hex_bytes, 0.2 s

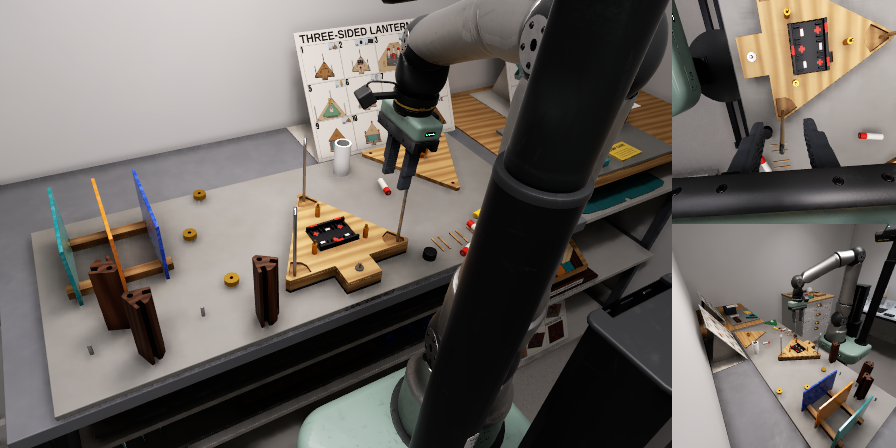R 130 469 716, -8 100 -3, -43 -1 90, 40. Base. Camera 660, 4 63 77, 100 -6 0

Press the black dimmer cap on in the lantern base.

655702760809833834A2F800800800
